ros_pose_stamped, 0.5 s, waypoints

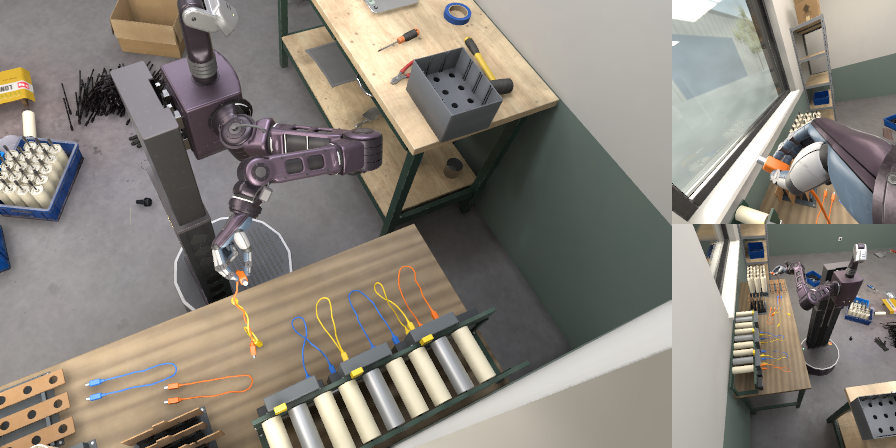R -97 -519 1343, -7 -85 -53, -100 9 0, 10, tips 11 28 104, 19 50 105, 6 50 105, -9 36 47, -18 36 43. Base. Camera -185 -903 2232, 30 38 -87, 86 -50 8
pose: {position: {x: -0.0973, y: -0.5190, z: 1.3434}, orientation: {x: 0.590, y: -0.645, z: 0.330, w: 0.357}}
gripper: {position: 0.0096}
thumb: {thumb_x: 0.0114, thumb_y: 0.0280, thumb_z: 0.1041}
index: {index_x: 0.0194, index_y: 0.0501, index_z: 0.1049}
middle: {middle_x: 0.0060, middle_y: 0.0504, middle_z: 0.1049}
ring: {ring_x: -0.0087, ring_y: 0.0365, ring_z: 0.0466}
little: {little_x: -0.0185, little_y: 0.0355, little_z: 0.0426}
base: {forward: 0.0000, left: 0.0000, turn_left: 0.000}

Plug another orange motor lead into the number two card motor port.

pose: {position: {x: -0.0967, y: -0.5192, z: 1.3417}, orientation: {x: 0.591, y: -0.646, z: 0.326, w: 0.357}}
gripper: {position: 0.0000}
thumb: {thumb_x: 0.0144, thumb_y: 0.0420, thumb_z: 0.0991}
index: {index_x: 0.0184, index_y: 0.0451, index_z: 0.1029}
middle: {middle_x: 0.0050, middle_y: 0.0424, middle_z: 0.1009}
ring: {ring_x: -0.0090, ring_y: 0.0359, ring_z: 0.0472}
little: {little_x: -0.0181, little_y: 0.0355, little_z: 0.0426}
base: {forward: 0.0006, left: 0.0002, turn_left: 0.000}
